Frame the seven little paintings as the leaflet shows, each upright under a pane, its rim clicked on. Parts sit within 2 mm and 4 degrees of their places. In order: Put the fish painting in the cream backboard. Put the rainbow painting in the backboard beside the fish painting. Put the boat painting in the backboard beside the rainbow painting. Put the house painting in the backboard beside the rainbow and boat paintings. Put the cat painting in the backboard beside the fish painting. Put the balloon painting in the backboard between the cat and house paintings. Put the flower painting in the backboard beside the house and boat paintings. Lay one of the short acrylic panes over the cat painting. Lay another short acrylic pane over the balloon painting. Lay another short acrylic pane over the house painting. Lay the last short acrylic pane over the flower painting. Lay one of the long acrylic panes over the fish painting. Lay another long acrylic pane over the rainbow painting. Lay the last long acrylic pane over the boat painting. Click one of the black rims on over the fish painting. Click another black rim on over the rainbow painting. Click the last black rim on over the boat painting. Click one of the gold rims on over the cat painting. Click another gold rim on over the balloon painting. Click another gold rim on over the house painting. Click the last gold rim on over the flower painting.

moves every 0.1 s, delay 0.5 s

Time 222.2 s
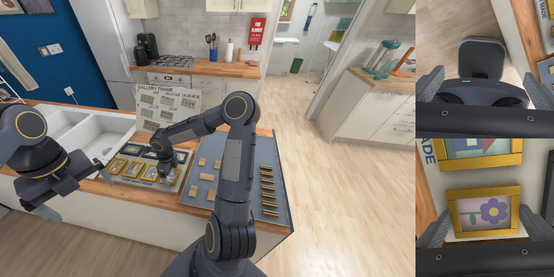C542 R461655354499600500519500598094e528558341 L428595296500600500564500577110e437537218 E450542

hold
hold
R500499498
hold
hold
hold
R500499499
hold
hold
hold
R500499499500500500512
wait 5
R501498498
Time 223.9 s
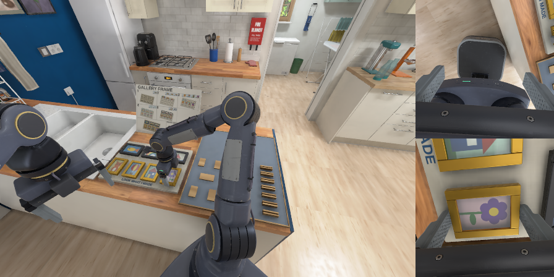C542 R461655354499600500519500598094e528558341 L428595296500600500564500577110e437537218 E450542

R501490498
R501479498
R505469496
R511464494
R521460489
R530460486
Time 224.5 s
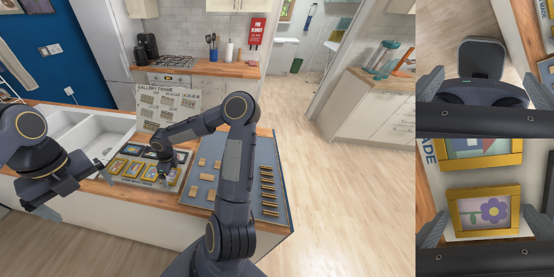C542 R461655354500600500519500598106e528557341 L428595296500600500564500577110e437537218 E450542

R532467484
R531473485500500499500
R526481487
R520486490
R512492494
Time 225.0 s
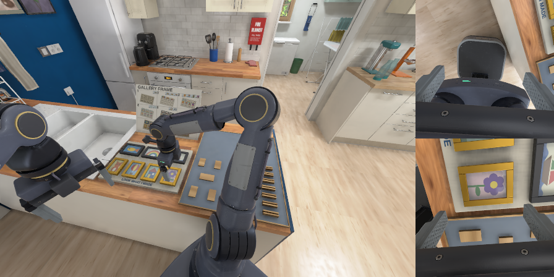C542 R468637351499600500519500598106e534548328 L428595296500600500564500577110e437537218 E450542

R504497497
hold
hold
hold
hold
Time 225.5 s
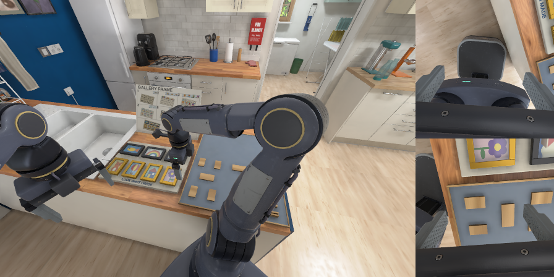C542 R481625345500600500519500598106e539538301 L428595296500600500564500577110e437537218 E450542

hold
hold
hold
hold
hold
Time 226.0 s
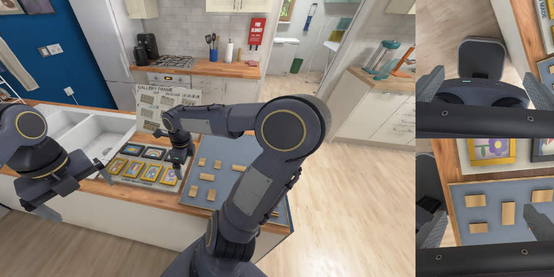C542 R482625345500600500519500598106e539537299 L428595296500600500564500577110e437537218 E450542

hold
hold
hold
hold
hold
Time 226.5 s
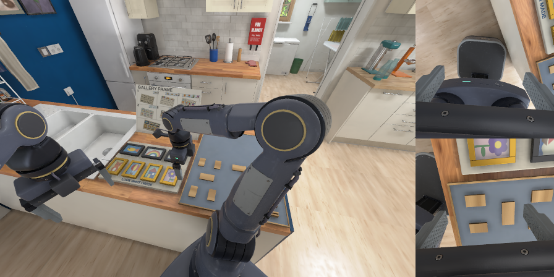C542 R482625345500600500519500598106e539537299 L428595296500600500564500577110e437537218 E450542

done
